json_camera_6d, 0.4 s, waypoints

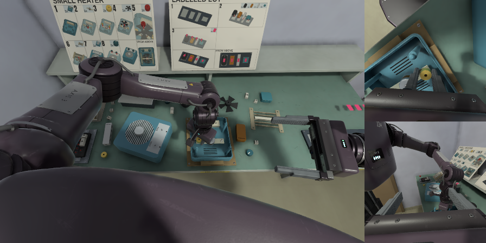R 223 49 365, -96 -6 28, 19 -87 45, 110. L 75 83 710, 0 50 86, -78 -54 31, 29. Base. Camera 703, 0 -50 -86
{"right": {"position": [0.223, 0.049, 0.365], "rotation": [-0.219, -0.487, -0.846, 0.187, -0.871, 0.453], "gripper": 0.110}, "left": {"position": [0.075, 0.083, 0.710], "rotation": [-0.621, 0.679, -0.392, -0.784, -0.536, 0.314], "gripper": 0.029}, "base": [0.000, 0.000, 0.000]}

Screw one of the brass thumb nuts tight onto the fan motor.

{"right": {"position": [0.223, 0.049, 0.365], "rotation": [-0.220, -0.487, -0.845, 0.187, -0.872, 0.453], "gripper": 0.110}, "left": {"position": [0.075, 0.083, 0.710], "rotation": [-0.452, 0.774, -0.444, -0.892, -0.387, 0.233], "gripper": 0.018}, "base": [0.000, 0.000, 0.000]}
